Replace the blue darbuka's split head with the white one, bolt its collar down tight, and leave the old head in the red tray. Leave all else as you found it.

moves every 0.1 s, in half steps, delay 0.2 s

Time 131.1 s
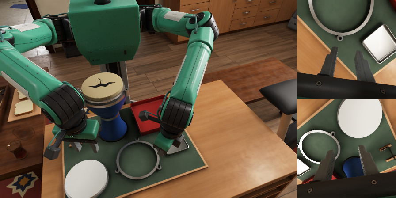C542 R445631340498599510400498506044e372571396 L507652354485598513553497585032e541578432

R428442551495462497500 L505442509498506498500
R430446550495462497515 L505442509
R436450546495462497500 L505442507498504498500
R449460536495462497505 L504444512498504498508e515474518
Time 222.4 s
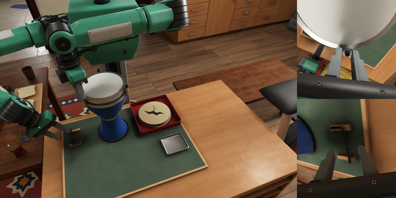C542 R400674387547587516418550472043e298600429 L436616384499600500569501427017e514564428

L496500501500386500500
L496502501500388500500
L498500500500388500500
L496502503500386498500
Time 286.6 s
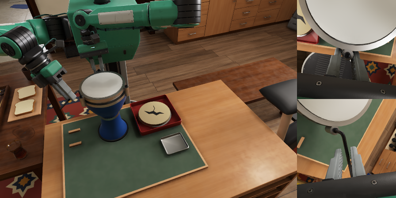C542 R430612375542590489580457458015e318577414 L444623425512594468405501468018e525563431

R496502503515496534500e586456467
R496504503515496532500
R496504503514498530500
R494504501509498521500
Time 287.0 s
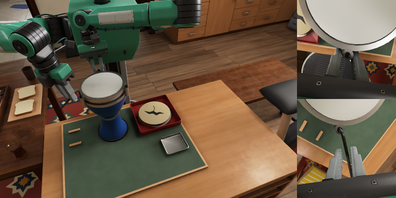C542 R430612375521598499588481457015e331570408 L444623425512594468405501468018e525563431

R496500501503500508500
hold
hold
hold
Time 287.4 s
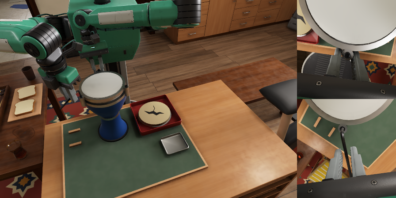C542 R430613375503600507591501457015e339566405 L444623425512594468405501469018e524563431

hold
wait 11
R488500486496500503500
R479498469492500503500
R477498463490500503500
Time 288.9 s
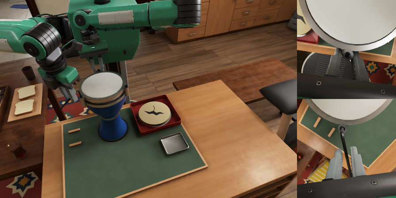C542 R430613375503600507590501457015e339566405 L444623425512594468405501469018e525563431

R479498469490500503500
R487500482494500503500
hold
hold
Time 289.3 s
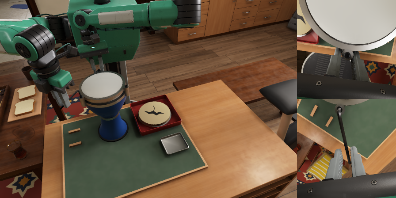C542 R426612367500600501590500457015e338566405 L444623425512594468405501469018e525563431

R498500502500500500485
hold
hold
hold
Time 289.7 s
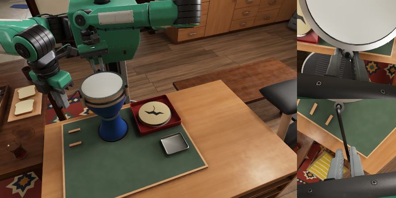C542 R426612367499600501590501457004e339566405 L444623425512594468405501469018e525563431

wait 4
R494502503
R491502505500510500500
R485502508500520500500
R479502511500528500500e508484503
R476502514500534500500
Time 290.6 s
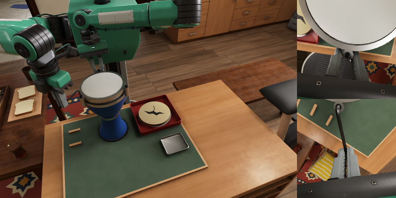C542 R425612367500600500588501453004e338566406 L444623425512594468405501469018e525563431

R476502516502536500500
R476502518502536500500
R479502519502536500500
R479502519502536500500
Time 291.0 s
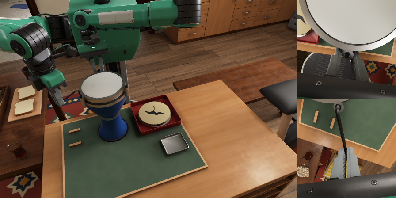C542 R421612370500600500575500433004e334564408 L444623425511594468405501469018e525563431

R481504521502536502500
R481504523502538502500
R483504525502538500500e509482505
R485506524502538500500e509480505
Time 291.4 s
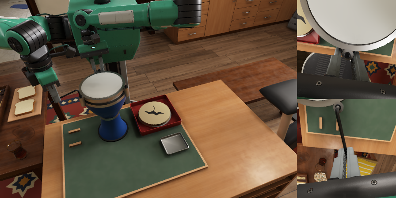C542 R418611374499600500555500417004e330564411 L444623425512594468405501469018e525563431

R488506526502538500500
R490506526502538500500
R492506527502538498500
R492506527502536498500
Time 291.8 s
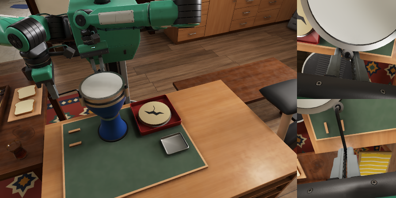C542 R416611378499600500532500405004e327562414 L444623425512594468405501469018e525563431

R494508525504532497500
R497508521504526499500
R498508514502516500500
R499508508
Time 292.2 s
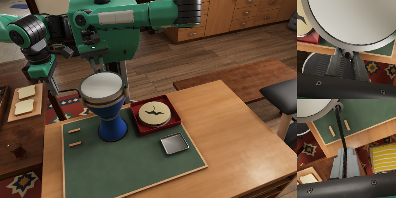C542 R415611382500600500509500400004e325561416 L444623425512594468405501469018e525563431

hold
hold
R499508510502508498500
R500508514502516498500
R501508518502522498500
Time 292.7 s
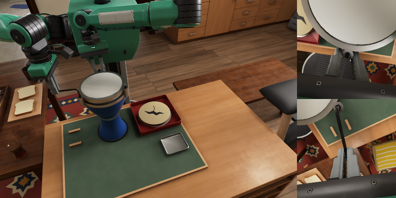C542 R415611383499600499505499400004e325560416 L444623425512594468405501469018e525563431

R501508520504526497500e524480497
R501510520504524497500
R501510518502518498500
R500510512502510500500
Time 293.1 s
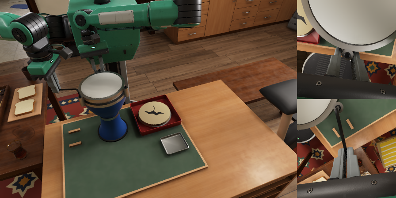C542 R415611385500600499492499400004e324559417 L444623425512594468405501468018e525563431

hold
R501510506
hold
R501510506502502498500
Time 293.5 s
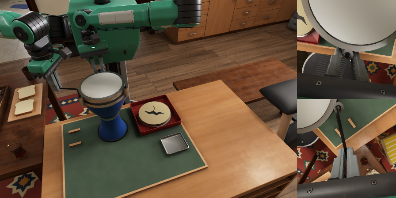C542 R415611387499600499485499401004e324558418 L444623425512594468405501468018e525563431

R501510508502504498500
R502510512502510498500
R502510516502518498500
R505510520504524497500
R505510520504524497500
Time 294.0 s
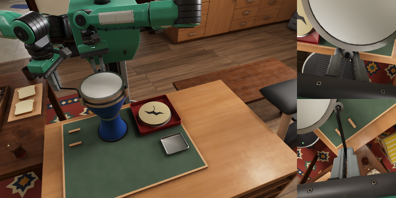C542 R415611387499600499482499402004e324558418 L444623425512594468405501468018e525563431

R505510520502522498500
R504510516502516498500
R504510512
hold
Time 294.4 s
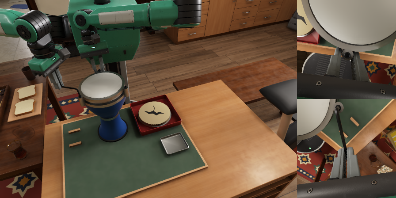C542 R416611390500600499467499405004e324556419 L444623425512594468405501468018e525563431

R501510508502504498500
hold
R501510506
hold
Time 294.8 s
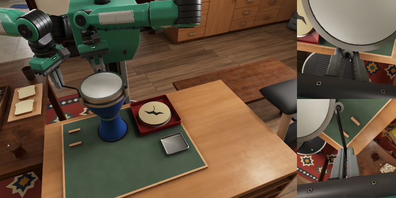C542 R416611391500600499465499406004e324556419 L444623425512594468405501468018e525563431

R503510508504504497500
R504510512504510497500
R506510515502518498500
R509510519502524500500
R509510521502524498500
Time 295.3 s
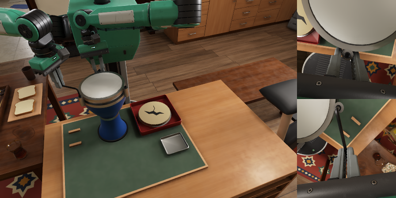C542 R416611391500600500461500408004e324556419 L444623425512594468405501468018e525563431

R509510519502520498500
R506510515502516498500
hold
hold
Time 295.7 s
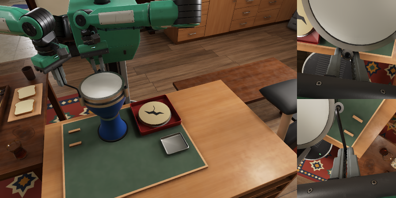C542 R417611394499600499448499415004e325554420 L444623425512594468405501468018e525563431

hold
R503512506504502497500
R505512509504508497500e531482490
R508510515502516498500
R511510519502522498500
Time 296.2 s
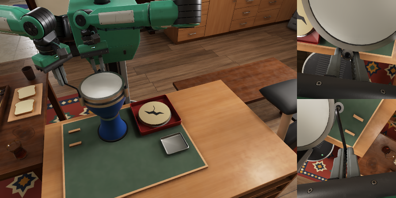C542 R418611394499600499445499416004e325554420 L444623425512594468405501468018e525563431

R513510518502524498500
R512512516502522498500
R512512514502518498500
R508510511503510495500
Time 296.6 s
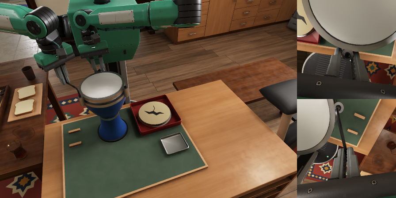C542 R419611396499600499435499424004e326551421 L444623425512594468405501468018e525563431

hold
hold
R505512505502502498500
R505512507502504498500
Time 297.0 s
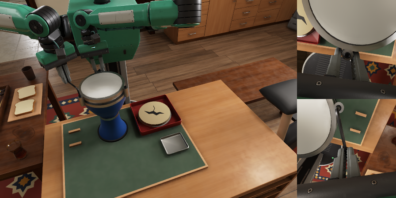C542 R420611397499600500429499429004e327550421 L444623425512594468405501468018e525563431

R508512511502510498500
R512510514502516498500
R514510516502522498500
R516512516502524498500
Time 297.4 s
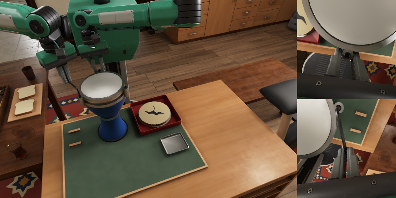C542 R420611397499600499428499430004e328550421 L444623425512594468405501468018e525563431

R516512514501522496500
R514512512503516495500
hold
hold
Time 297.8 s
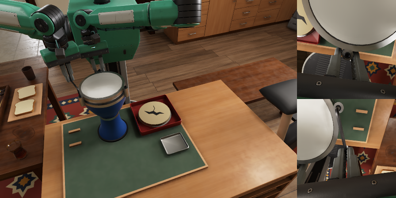C542 R423611399499600499418498443004e330548421 L444623425512594468405501468018e525563431

R505512507502502498500
hold
R507512509502508498500
R512512510503516495500
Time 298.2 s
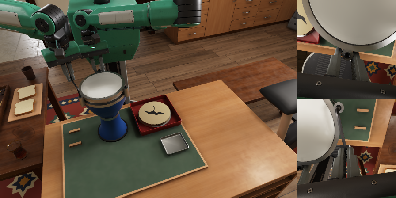C542 R423611400499600499416499446004e330547421 L444623425512594468405501468018e525563431

R516512512503522495500
R518512514502524498500e546476493
R518512512502522498500e546474493
R518512512501518496500
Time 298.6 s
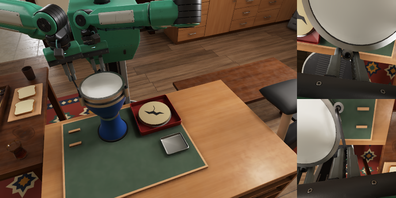C542 R424610400499600500413499451004e331546421 L444623425512594468405501468018e525563431

R511512508501512496500
hold
R507512505
hold
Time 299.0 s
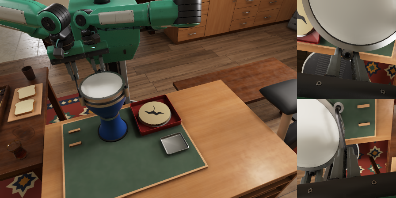C542 R427610402499600499407499464004e334543422 L444623425512594468405501468018e525563431

hold
R513512508501514496500
R522512511501524496500
R524512511501528496500
R521512509501524496500
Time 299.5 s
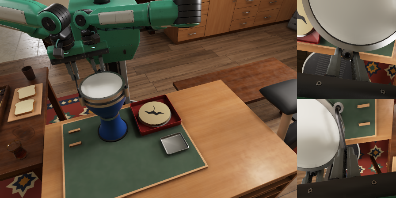C542 R427611402499600499406499465004e334543422 L444623425512594468405502468018e525563431

R515512508503516495500
hold
hold
R507512505
